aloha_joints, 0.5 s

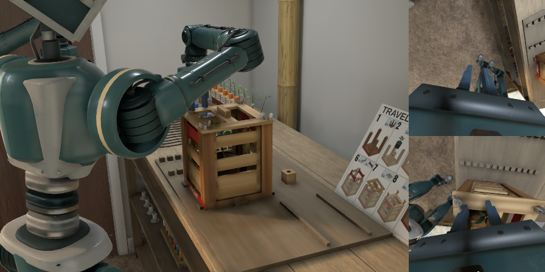R joints 107 15 -98 80 107 -90 -12, 492 -31 270, 0 0 -100, 97 -26 0, 39. L joints 127 85 -98 119 109 -113 56, 316 380 328, -1 -1 -100, 30 -96 0, 22. Torso joints 470. Base. Camera -555 -861 638, 75 58 -33, 60 -80 -4
[2.225, 1.477, -1.714, 2.085, 1.898, -1.977, 0.974, 0.20, 1.874, 0.263, -1.710, 1.392, 1.870, -1.569, -0.204, 0.35, 0.470, 0.000, 0.000, 0.000]

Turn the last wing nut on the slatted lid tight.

[2.224, 1.478, -1.715, 2.084, 1.897, -1.977, 0.972, 0.20, 1.871, 0.219, -1.686, 1.428, 1.876, -1.573, -0.160, 0.00, 0.470, 0.000, 0.000, 0.000]
